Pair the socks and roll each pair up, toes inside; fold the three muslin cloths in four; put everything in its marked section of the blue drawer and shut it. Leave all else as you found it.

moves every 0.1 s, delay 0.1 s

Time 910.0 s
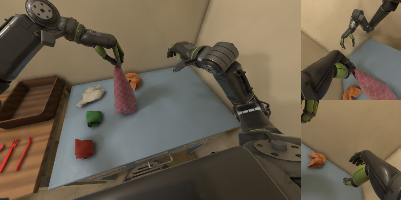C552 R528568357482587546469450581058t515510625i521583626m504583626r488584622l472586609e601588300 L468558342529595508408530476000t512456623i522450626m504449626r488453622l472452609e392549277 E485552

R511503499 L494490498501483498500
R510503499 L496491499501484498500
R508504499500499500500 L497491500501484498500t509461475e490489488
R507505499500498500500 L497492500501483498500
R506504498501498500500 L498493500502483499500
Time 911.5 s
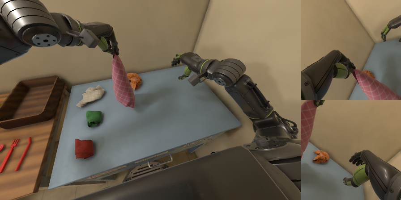C552 R534577354475585546460447575058t515510625i521583626m504583626r488584622l472586609e612591284 L467549346513591540462542417000t511454623i522451625m504448627r488453622l472452609e387533268 E485552

R498506496501496500500 L503496501503483500500
R498506495501496501500 L503495502504483499500
R498506495501496501500 L503495502504484499500
R498506495501497500500 L503495501503484500500e520487513
R498506496501497500500 L503495502503483500500e522484513
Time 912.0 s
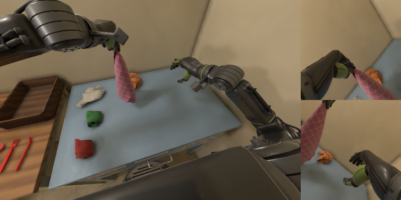C552 R533581352471584546456446571058t515510625i521583626m504583626r488584622l472586609e614593278 L468547348500588548489547413000t511455623i522451625m504447628r488453622l472452609e394529275 E485552

R498506496501496501500 L504495502503483500500e523487514
R498506496501496501500 L504495502503484500500
R497506495501496500500 L503496501503484500500
R497506495501497500500 L503495502503483500500
R498506495501497500500 L503495502503483500500
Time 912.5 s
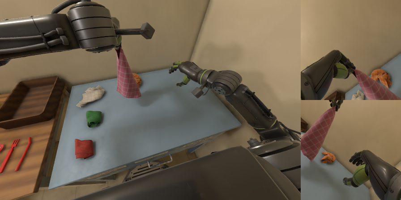C552 R532585351467583545451444567058t515510625i521583626m504583626r488584622l472586609e615594274 L470546350486585550516552416000t511455623i522451625m504448627r488453622l472452609e407523282 E485552

R498506496501496501500 L503496502503484500500
R498505496501496501500 L503496502503486500500e526488506
R498504496500497500500 L502496501503487500500e524482501
R498504496500498500500 L501496500503489500500e522482499
R498503497501498500500 L501497500502491499500e518487500
